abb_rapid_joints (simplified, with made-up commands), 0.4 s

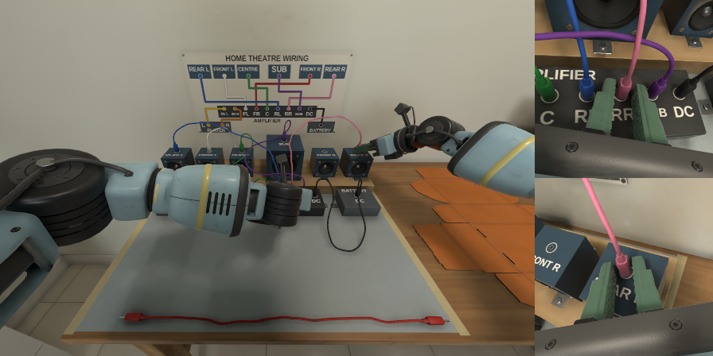R joints 121 42 -87 59 -71 37 -25, 796 -308 130, 71 43 -55, 52 -86 0, 19. L joints 127 7 -107 89 -144 62 92, 654 -68 60, 80 -20 -57, -23 -97 2, 19. Torso joints 314. Base. Head 0 37. Camera 230 0 429, 80 0 -60, 0 -100 0
T_ROB_R: MoveAbsJ [121.5,42.5,-87.2,58.8,-71.4,37.1,-25.0], v10, fine, tool0;
T_ROB_R: g_MoveTo 18.8;
T_ROB_L: MoveAbsJ [127.2,6.5,-107.0,88.9,-144.5,61.9,92.4], v10, fine, tool0;
T_ROB_L: g_MoveTo 18.8;
Set_torso [314.3];
Set_base [0.0,0.0,0.0];
Set_head [0.1,36.7];

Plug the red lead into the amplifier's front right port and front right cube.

T_ROB_R: MoveAbsJ [123.5,46.6,-88.9,64.6,-72.3,37.5,-22.2], v60, fine, tool0;
T_ROB_L: MoveAbsJ [128.5,8.3,-106.4,93.9,-144.2,64.9,93.3], v60, fine, tool0;
Set_base [0.1,0.0,0.0];
